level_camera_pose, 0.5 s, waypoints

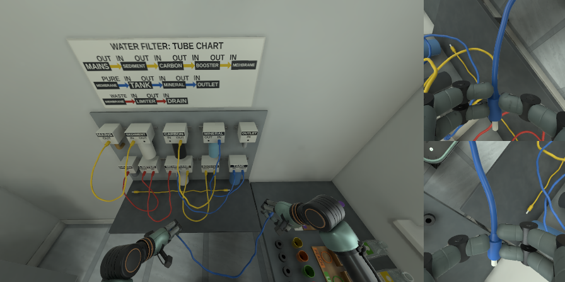R 223 597 230, -27 91 31, -64 -41 65, 6, tips 0 -12 130, 12 10 131, -12 12 131. L -152 652 191, 33 79 51, -61 59 -53, 5, tips 0 13 130, 12 -9 131, -12 -11 132. Base. Head 0 41. Camera 862, 0 65 76, 100 1 0
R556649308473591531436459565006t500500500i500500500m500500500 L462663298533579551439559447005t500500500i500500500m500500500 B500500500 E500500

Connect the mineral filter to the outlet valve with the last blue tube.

R554649308474591531435459565000t500518487i500487492m500484491 L460663298534579551440560447000t500481487i500514490m500517489 B500501500 E500501
